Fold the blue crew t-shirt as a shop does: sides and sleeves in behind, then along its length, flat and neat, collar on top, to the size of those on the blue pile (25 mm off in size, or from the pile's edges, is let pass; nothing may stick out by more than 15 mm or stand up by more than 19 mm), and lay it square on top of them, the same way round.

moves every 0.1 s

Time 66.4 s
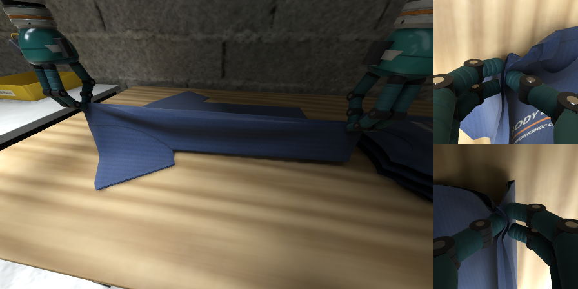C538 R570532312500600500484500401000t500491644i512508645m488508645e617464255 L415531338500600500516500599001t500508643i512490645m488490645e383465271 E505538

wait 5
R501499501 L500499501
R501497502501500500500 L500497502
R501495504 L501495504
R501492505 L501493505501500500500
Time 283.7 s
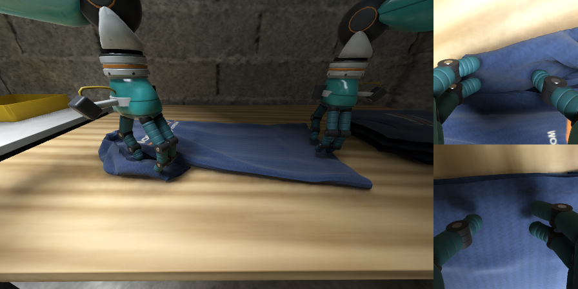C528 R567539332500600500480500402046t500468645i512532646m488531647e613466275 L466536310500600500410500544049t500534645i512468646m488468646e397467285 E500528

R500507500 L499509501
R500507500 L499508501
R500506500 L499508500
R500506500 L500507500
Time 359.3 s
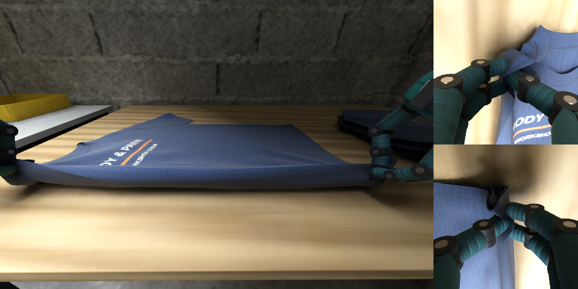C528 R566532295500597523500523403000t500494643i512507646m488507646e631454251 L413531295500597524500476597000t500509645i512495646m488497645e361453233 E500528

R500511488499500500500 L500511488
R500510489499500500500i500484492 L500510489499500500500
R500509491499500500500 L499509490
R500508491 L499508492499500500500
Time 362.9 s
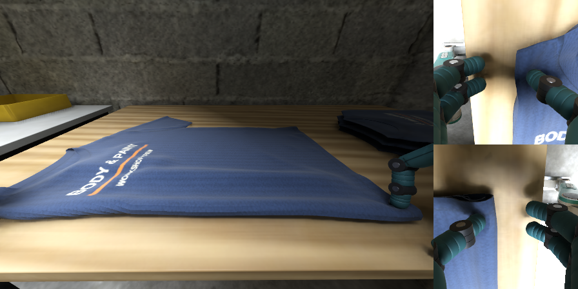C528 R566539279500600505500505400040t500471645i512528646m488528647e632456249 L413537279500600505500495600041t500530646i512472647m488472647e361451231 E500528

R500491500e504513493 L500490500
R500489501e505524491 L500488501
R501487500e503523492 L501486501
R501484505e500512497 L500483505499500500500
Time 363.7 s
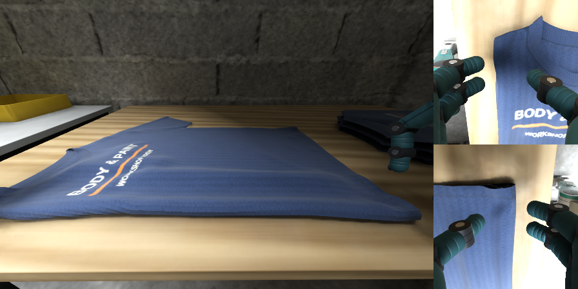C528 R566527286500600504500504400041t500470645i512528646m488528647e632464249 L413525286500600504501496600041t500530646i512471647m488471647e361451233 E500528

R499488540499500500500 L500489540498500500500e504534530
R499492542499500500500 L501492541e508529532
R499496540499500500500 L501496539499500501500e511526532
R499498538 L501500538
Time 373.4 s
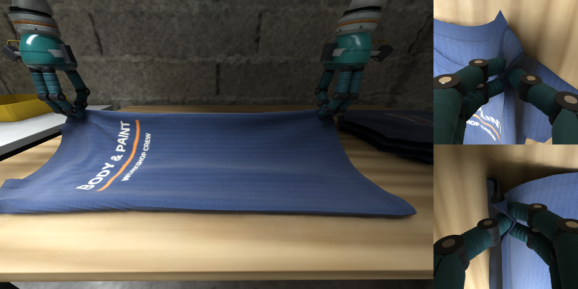C528 R567518336500600500499500400000t500497645i512510646m488510646e611471277 L414517336499600500501500600000t500511646i512493647m488494646e380473271 E500528

R501477486 L500477486500499499500
R501477485 L500476485
R501478484499500499500 L499477484e492484492
R501478483 L499478484e491480490
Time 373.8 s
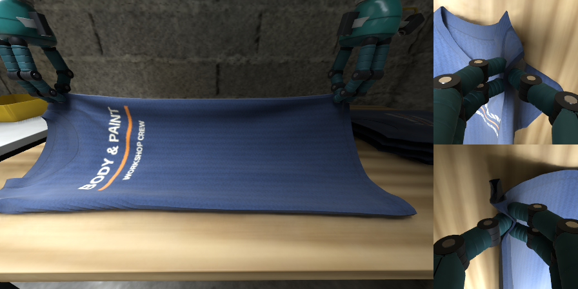C528 R567509330500600500500500400000t500497645i512510646m488510646e614467274 L414508330500600501500499600000t500511646i512493647m488494646e377467267 E500528

R501479482e509483492 L500479483e492482490
R501480481e510479490 L500479482e492486490
R501480481e509482490 L500480481e492484488
R500481480 L500481480e493481488
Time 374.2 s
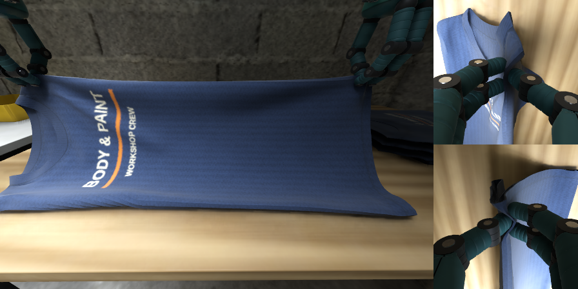C528 R567499321500600500500500400000t500497645i512510646m488510646e618459270 L414498321500600501500499600000t500511646i512493647m488494646e373460262 E500528

R500482480 L500481480e493483487
R500484479e508486489 L500483479e493487486
R501485479e508481487 L500484479
R501486479e508484487 L500486479
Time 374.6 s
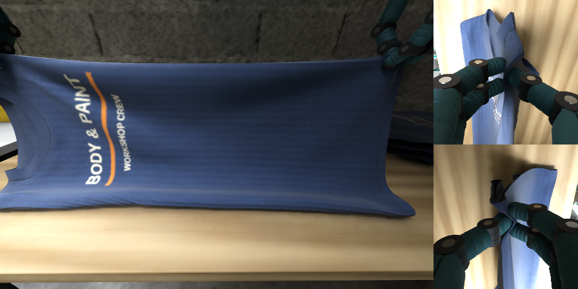C528 R567492311500600500500500400000t500497645i512510646m488510646e622453265 L413491311499600501500499600000t500511646i512493647m488494646e369454256 E500528

R500489479 L500488480
R500490480 L500490481499500499500
R500491482 L500491481
R500493482 L500493482
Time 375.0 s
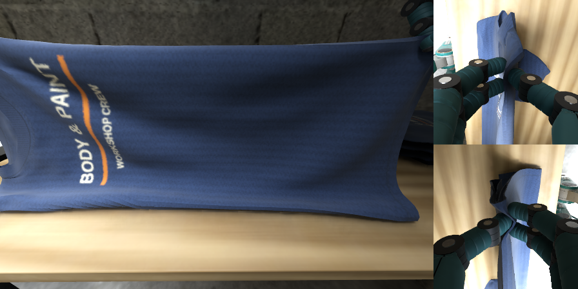C528 R567488303500600500499500400000t500497645i512510646m488510646e625449261 L414487303500600500500500600000t500511646i512493647m488494646e367449250 E500528

R500494483 L500494483
R501495484 L500495485
R501496486 L500495486
R500497488 L499496488
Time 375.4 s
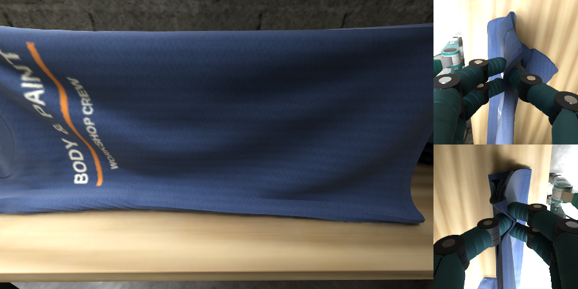C528 R567486296500600500500500400000t500497645i512510646m488510646e627447257 L414485296500600500500500600000t500511646i512493647m488494646e365446244 E500528

R500498490 L499498490
R500499492 L500499492
R501499494 L500499494
R500499496 L500499496
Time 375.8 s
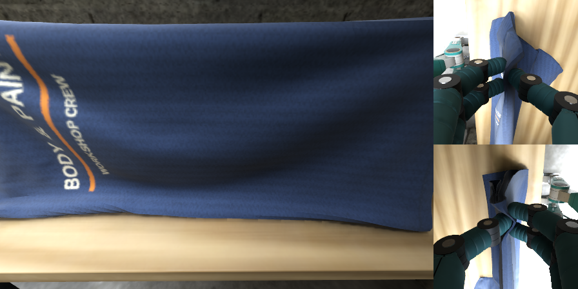C528 R567485293500600500500500400000t500497645i512510646m488510646e628446254 L413484293500600500500500600000t500511646i512493647m488494646e365444240 E500528

hold
R500500500
hold
hold
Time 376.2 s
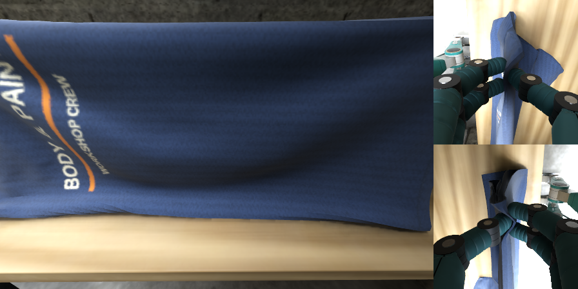C528 R567485293500600500500500400000t500497645i512510646m488510646e628446254 L413484293500600500500500600000t500511646i512493647m488494646e364444240 E500528

hold
hold
hold
hold
hold
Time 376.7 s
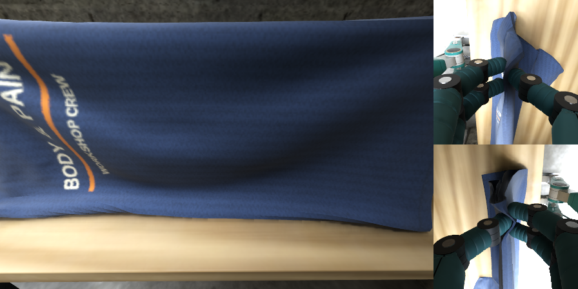C528 R567485293500600500500500400000t500497645i512510646m488510646e628446254 L413484293500600500500500600000t500511646i512493647m488494646e364444240 E500528

hold
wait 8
R500500501 L500500501
R500502501 L500501501
R500504502 L500503503
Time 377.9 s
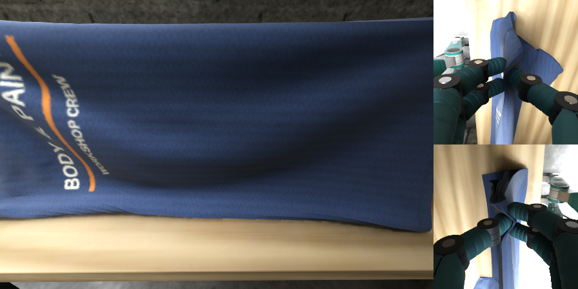C528 R567485293500600500500500400000t500497645i512510646m488510646e628446254 L413484293500600500500500600000t500511646i512493647m488494646e365444240 E500528

R500505504499500500500 L500506504
R500506506 L500507505499500500500
R500508506499500500500 L500508506
R500510507499500500500 L500510507499500500500
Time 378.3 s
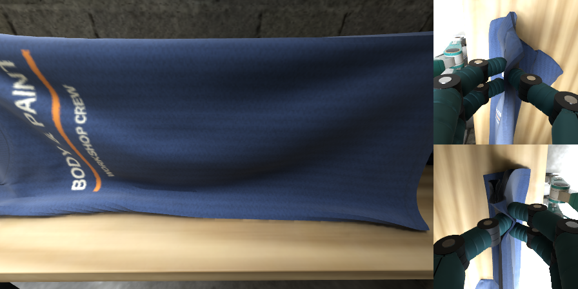C528 R567488295500600498500498400000t500497645i512510646m488510646e627448256 L414487295500600499500501600000t500511646i512493647m488494646e365446242 E500528

R500511508499500500500 L500511508498500500500
R500512510498500500500 L500512510
R500512511 L499513511499500500500
R500513512499500500500 L500514512498500500500
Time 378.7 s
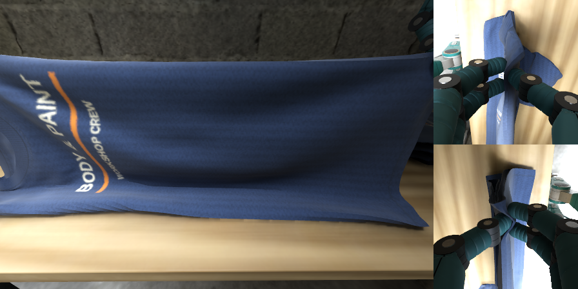C528 R567494299500600496500496400000t500497645i512510646m488510646e626451259 L413492299500600496500504600000t500511646i512493647m488494646e366450247 E500528

R501514513498500500500 L500514513
R500515515498500500500 L500515514499500501500
R500515516498500500500 L500516515498500501500
R500516516 L500516516498500500500
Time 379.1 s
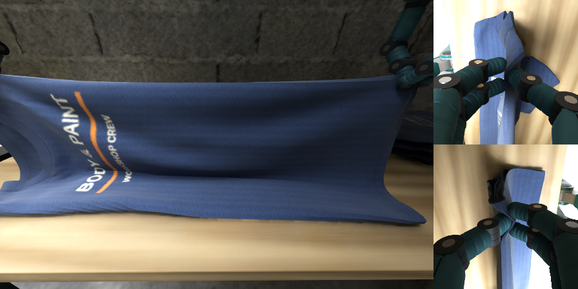C528 R567499305500600493500493400000t500497645i512510646m488510646e624455263 L413498305500600494500506600000t500510646i512493647m488494646e368455253 E500528

R500516517499500500500e493506510 L500516517498500500500
R500516517498500500500 L500517517
R500516517498500500500 L500517517498500500500
R500517517498500500500 L500517517498500500500
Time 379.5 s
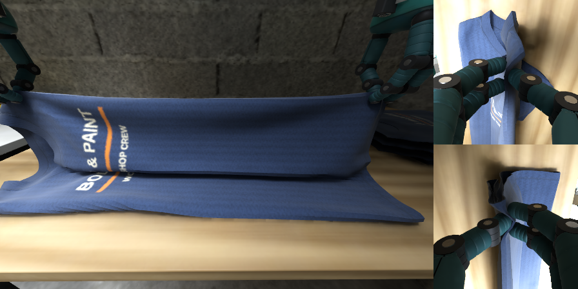C528 R567506312500599490500490401000t500497645i512510646m488510646e621459268 L414505312500600491500509600000t500510646i512493647m488494646e371460259 E500528

R499518518498500500500 L500518517498500500500
R499518517498500500500 L500518517498500500500
R500518517 L500519517
R500518517499500500500 L500518517499500501500
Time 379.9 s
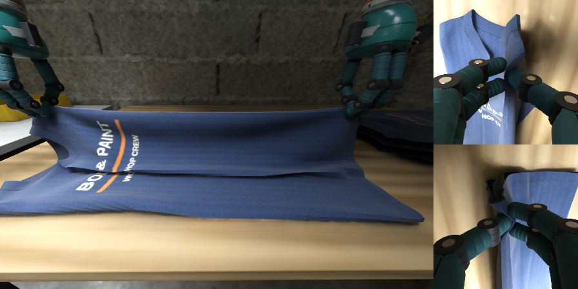C528 R567515320500599486500486401000t500497645i512510646m488510646e616463272 L414514321500599487500513599000t500510646i512493647m488494646e375466266 E500528

R500518517498500500500 L500518516498500501500
R500517517498500500500 L500517516498500500500
R500517516498500499500 L500517516498500500500
R500517515 L499517515
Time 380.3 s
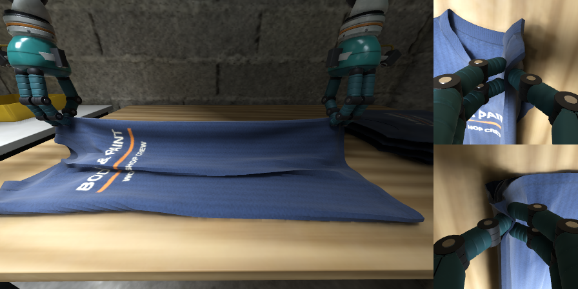C528 R567523327500598483500483402000t500497645i512510646m488510646e611468277 L414521328500599483500517599000t500510646i512493647m488494646e380470272 E500528

R500516515499500500500 L500517514499501500500
R500515514499500500500 L500516514499501500500
R499515513499500500500 L500515513499500501500
R500515513499500500500 L500514512499500501500
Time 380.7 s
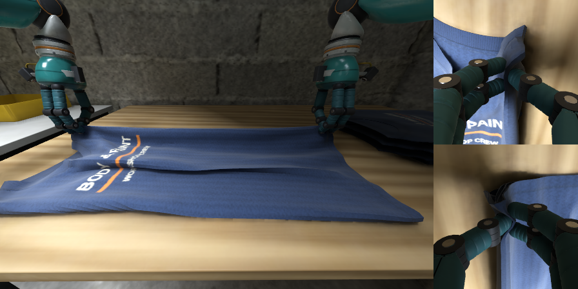C528 R567530334500598481500481402000t500497645i512510646m488510646e606472281 L414528334500598481500519598000t500510646i512493647m488494646e386474276 E500528

R500514512499500500500 L500514512499500500500
R500512511 L500513511
R500511510 L499511510
R500511509500500500500 L499510509
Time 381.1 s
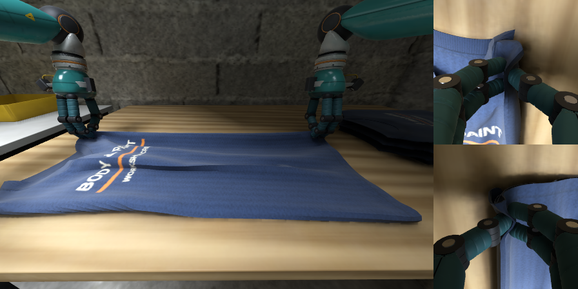C528 R567535338500598479500479402000t500497645i512510646m488510646e601474284 L414533338500598479500521598000t500510646i512493647m488494646e391476280 E500528

R500509509 L500509508500500501500
R499507508 L500507507
R500506506 L500506506
R500505504 L500504505
